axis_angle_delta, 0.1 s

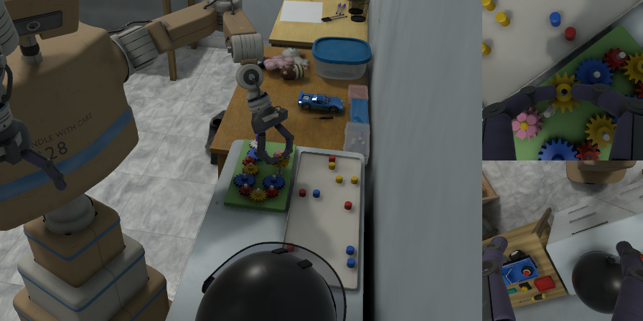R 344 -277 357, 0 0 -100, 0 100 0, 126, tips 0 -74 146, 0 74 147. L 410 389 58, 52 -11 -85, -21 -98 0, 13, tips 0 17 130, 0 -13 131. Base. Camera 921 -544 856, -45 66 -60, 83 56 0

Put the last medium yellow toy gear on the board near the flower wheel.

right position: 0.0 0.0 0.0; rotation: 0.56 -0.83 -0.04 0.1
left position: 0.0 0.1 -0.1; rotation: 0.11 -0.18 0.98 2.0; gripper: 0.0; thumb: 0.0 -0.3 -0.2; index: 0.0 0.6 -0.3
base: 0.0 0.0 0.0
